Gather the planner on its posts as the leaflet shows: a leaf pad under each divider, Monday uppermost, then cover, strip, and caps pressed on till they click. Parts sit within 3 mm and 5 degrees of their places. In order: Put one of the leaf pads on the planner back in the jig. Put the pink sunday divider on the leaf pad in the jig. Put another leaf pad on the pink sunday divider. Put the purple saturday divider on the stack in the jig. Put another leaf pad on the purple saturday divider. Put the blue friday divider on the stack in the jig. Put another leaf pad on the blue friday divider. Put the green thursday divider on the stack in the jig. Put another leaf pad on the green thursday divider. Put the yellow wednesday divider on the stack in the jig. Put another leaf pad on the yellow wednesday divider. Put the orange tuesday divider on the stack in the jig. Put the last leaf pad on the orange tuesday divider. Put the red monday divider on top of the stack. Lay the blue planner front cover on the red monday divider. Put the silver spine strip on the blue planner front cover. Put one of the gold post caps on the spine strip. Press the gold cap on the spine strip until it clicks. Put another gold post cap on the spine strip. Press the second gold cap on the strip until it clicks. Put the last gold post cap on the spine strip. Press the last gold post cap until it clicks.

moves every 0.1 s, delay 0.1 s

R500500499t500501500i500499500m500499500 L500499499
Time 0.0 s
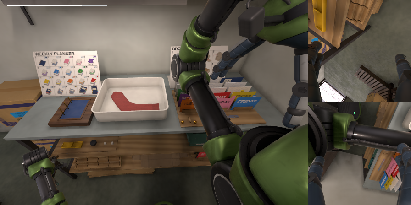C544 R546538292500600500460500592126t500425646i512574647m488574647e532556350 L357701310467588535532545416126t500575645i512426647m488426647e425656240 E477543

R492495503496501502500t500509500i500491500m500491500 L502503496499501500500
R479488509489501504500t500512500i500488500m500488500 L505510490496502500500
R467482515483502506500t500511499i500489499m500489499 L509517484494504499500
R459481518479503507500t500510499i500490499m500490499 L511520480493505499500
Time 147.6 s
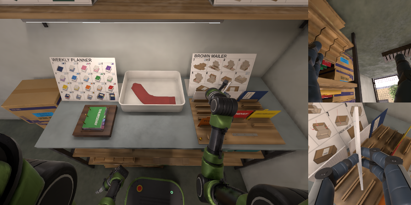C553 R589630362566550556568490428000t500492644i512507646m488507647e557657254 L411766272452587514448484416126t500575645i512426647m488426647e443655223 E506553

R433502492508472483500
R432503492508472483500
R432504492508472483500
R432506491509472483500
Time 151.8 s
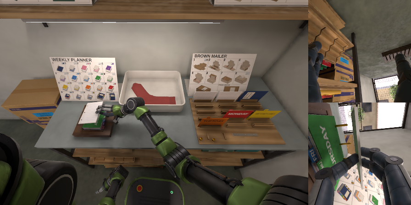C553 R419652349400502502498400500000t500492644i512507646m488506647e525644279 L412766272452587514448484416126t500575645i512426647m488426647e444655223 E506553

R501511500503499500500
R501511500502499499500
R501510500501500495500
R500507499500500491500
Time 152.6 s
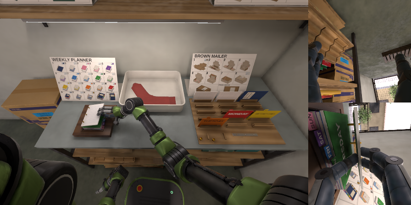C553 R419658349401511501489401497000t500492644i512507646m488506647e524643279 L412766272452587514448484416126t500575645i512426647m488426647e444655223 E506553

hold
R502497499t500510495i500490495m500489495
R505495499t500501500i500499500m500499500
R513493499t500499500i500501500m500502500
R523491499499501501500t500498500i500503500m500503500
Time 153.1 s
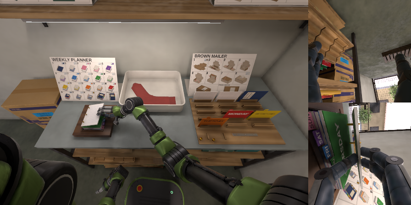C553 R420657349401511501489401497001t500490645i512508646m488507647e524643280 L412766272452587514448484416126t500575645i512426647m488426647e444655223 E506553

R538488498494506505500t500497499i500504499m500504499
R550487498487512510500t500492500i500508500m500510500
R560487498482517513500i500508500m500509500
R566488498480520516500i500506501
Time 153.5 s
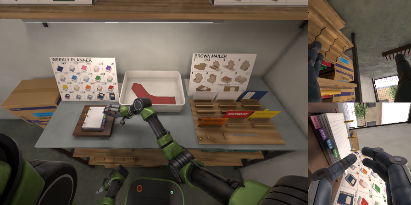C553 R432653349401506508495400507012t500484645i512514646m488514647e531647275 L412766272452587514448484416126t500575645i512426647m488426647e444655223 E506553

R569490499479520516500
R570492499479521517500
R571493500479520517500t500499500i500501500
R571494500479521517500
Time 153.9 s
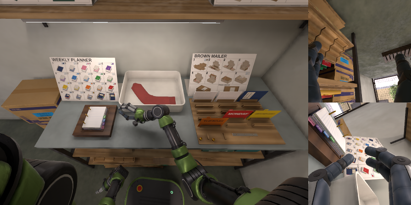C553 R455650350406493532517406529020t500481645i512518647m488518647e544655262 L411766272452587514448484416126t500575645i512426647m488426647e444655223 E506553

R571494501479520517500
R570494500479521518500
R570494501479521518500
R569494500479521517500
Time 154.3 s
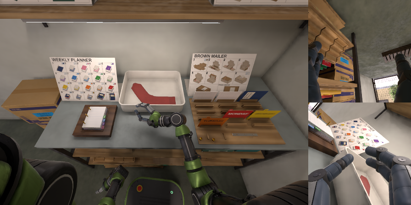C553 R479648351418487556543421544021t500480645i512518646m488518647e553658247 L411766272452587514448484416126t500575645i512426647m488426647e443655223 E506553

R569494500479520517500
R569494500479521517500
R569494500480521517500
R569494501480521517500
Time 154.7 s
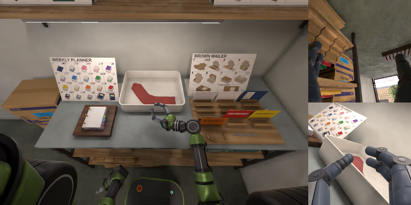C553 R503646352437489577567444548021t500480645i512518646m488518647e555659234 L411766272452587514448484416126t500575645i512426647m488426647e443655223 E506553

R569494501480521517500
R570494501480522517500
R570494500480522517500
R569495500480522517500
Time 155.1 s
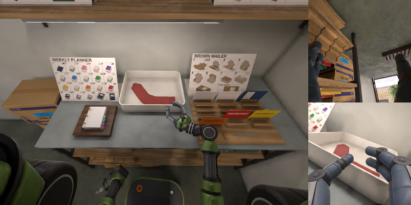C553 R527644353459499591587469539021t500480645i512518646m488518647e554658226 L411766272452587514448484416126t500575645i512426647m488426647e443655223 E506553

R569494500480522517500
R569495500480522516500
R570494500480523516500
R570494500481523516500
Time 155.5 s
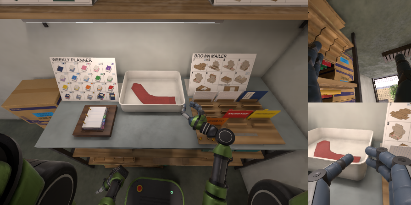C553 R551643353481516597598495520021t500480645i512518646m488518647e550658224 L411766272452587514448484416126t500575645i512426647m488426647e443655223 E506553

R570493500481524516500
R570492500481524516500
R570492500481525516500
R570492500481525516500
